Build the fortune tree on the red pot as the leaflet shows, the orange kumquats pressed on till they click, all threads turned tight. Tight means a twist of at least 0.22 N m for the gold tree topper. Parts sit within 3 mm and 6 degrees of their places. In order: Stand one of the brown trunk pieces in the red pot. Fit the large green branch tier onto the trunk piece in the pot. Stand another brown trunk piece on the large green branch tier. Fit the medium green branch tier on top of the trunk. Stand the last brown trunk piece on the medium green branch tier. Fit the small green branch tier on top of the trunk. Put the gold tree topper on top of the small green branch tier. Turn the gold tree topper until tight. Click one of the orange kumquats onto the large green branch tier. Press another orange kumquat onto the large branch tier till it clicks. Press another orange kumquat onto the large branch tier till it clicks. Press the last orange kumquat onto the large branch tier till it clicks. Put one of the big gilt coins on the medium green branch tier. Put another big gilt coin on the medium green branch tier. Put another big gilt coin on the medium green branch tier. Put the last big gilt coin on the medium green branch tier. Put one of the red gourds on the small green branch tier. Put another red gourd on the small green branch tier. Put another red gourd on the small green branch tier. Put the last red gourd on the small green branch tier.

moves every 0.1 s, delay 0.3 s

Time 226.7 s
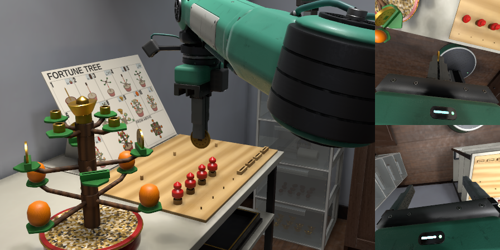C516 R601525588500600500458500409110e688496610 L507556422499600501541500591002e536515336

L478486455500481500500
L476487456499481500500
L473490460499480500500e507497496
L469492465500481500500
L466495473500482500500
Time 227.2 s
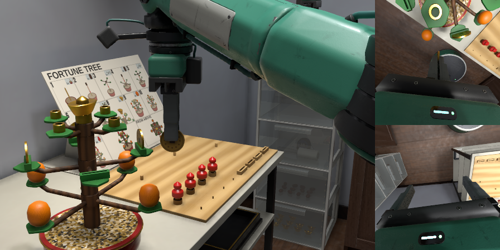C516 R601525588500600500458500409110e688496610 L496549397500600501506499600002e548517325

L466500482499484500500
L469503492499487500500
L474505498500490501500
L481504501500494501500
L488503501500496501500
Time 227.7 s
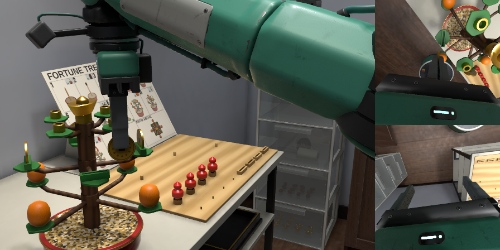C516 R601525588500600500458500409110e688496610 L479547382501600500473500596002e548516325

hold
L499499501
L501499501500500500500
L501499500
hold
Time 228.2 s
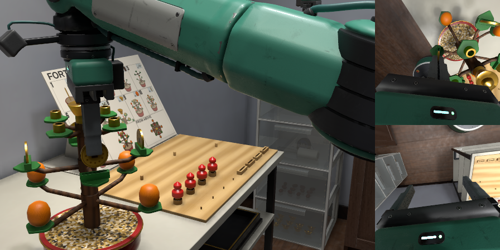C516 R601525588500600500458500409110e688496610 L471549382500600500464500593002e543516328

L501500499
L501503500
L501505500
L501506500
hold
hold
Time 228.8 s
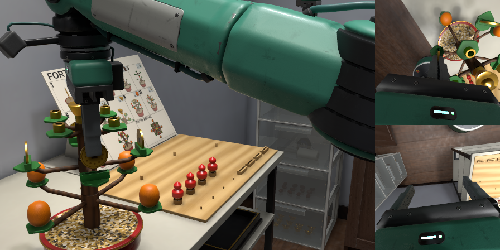C516 R601525588500600500458500409110e688496610 L471549382501600500464500593002e543516329

hold
hold
hold
L501500500
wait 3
L501501501
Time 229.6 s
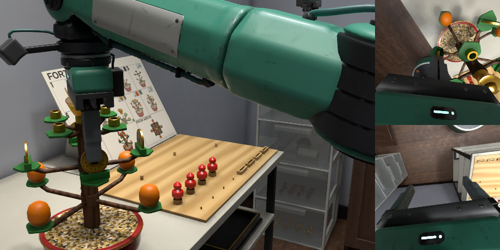C516 R601525588500600500458500409110e688496610 L471551382500600500464500593002e544516328

L501503501
L501504501
L501503500
hold
hold
hold
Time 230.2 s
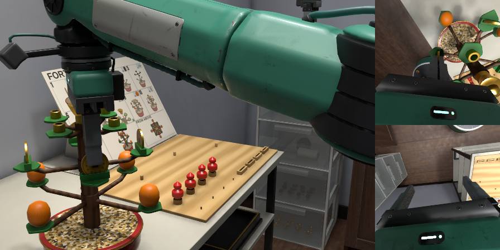C516 R601525588500600500458500409110e688496610 L471553382501600500464500593002e543517328

hold
L502500501500500500516
hold
hold
hold
hold
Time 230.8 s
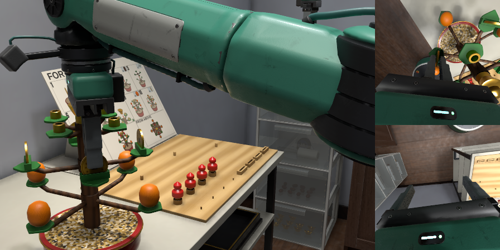C516 R601525588500600500458500409110e688496610 L471553382501600500464500593018e544517328

hold
L505492501
L511485502500501501500
L517481502
L523482502500501501500
L532487503499501501500
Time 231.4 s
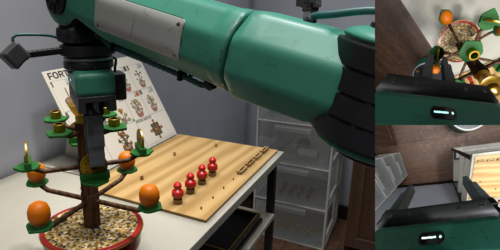C516 R601525588500600500458500409110e688496610 L471552383501600500464500593018e544517328

L539493506499501502500
L538501514499501502500
L534508525499501502500
L528515537499501502500
L522519546499502503500e486494511
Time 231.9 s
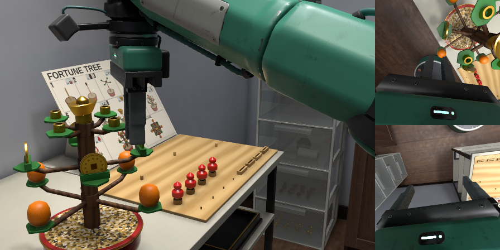C516 R601525588500600500458500409110e688496610 L485545385498600499466500594018e550517323

L517523549499502503500e479493516
L513524549500501503522
L508529548500501503500
L502531546500501503500
L499532546499501503500
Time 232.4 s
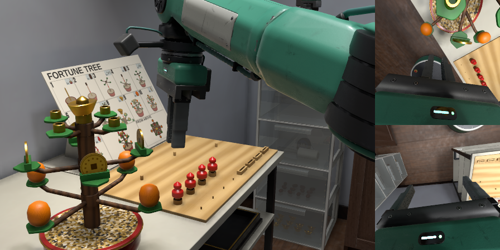C516 R601525588500600500458500409110e687496610 L499555407492600496469501595018e546516326

L498532546499501503500
L498531545500501504500
L498530543500501504500e473504539
L498528539500501503500
L498525535500501503500
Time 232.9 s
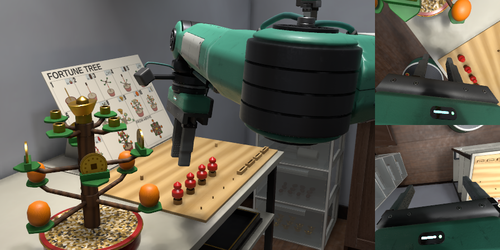C516 R601525588500600500458500409110e688496610 L499572432486599495470501595040e530517343

L499522528
L499518521500501502500
L499513514
L500509510
L500505505
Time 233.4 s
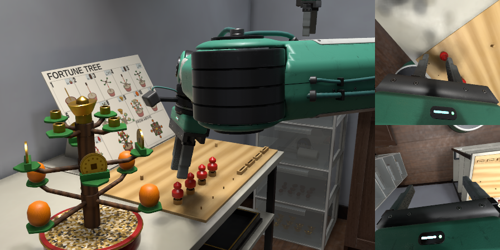C516 R601525588500600500458500409110e688496610 L498586451482598494471500596040e518520361

hold
hold
hold
hold
hold
L500499498
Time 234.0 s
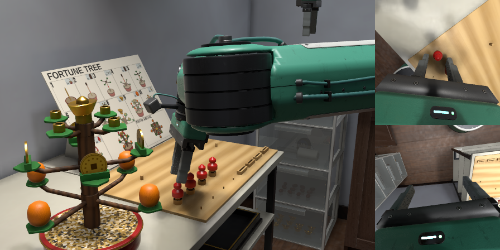C516 R601525588500600500458500409110e688496610 L497590455481598494472500596040e516523366

hold
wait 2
L500509500500500501500
L500519501
L500523501
L499520500
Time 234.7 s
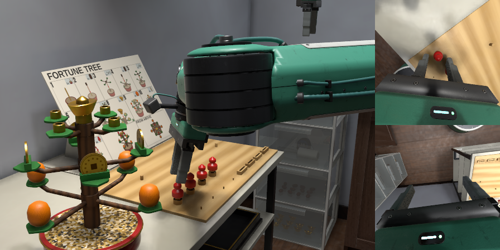C516 R601525588500600500458500409110e688496610 L497590454481598494472500596040e516523366

L500516500
L500511500e499503502
L501505499e499499503
L501501499
hold
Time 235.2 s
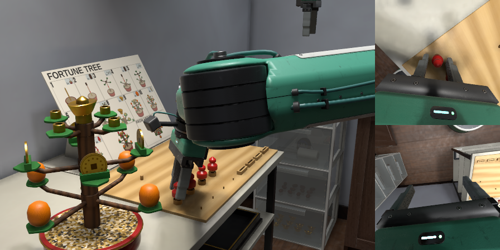C516 R601525588500600500458500409110e688496610 L497600455480598494472500596040e515527368

L501499499500500500460
hold
hold
hold
hold
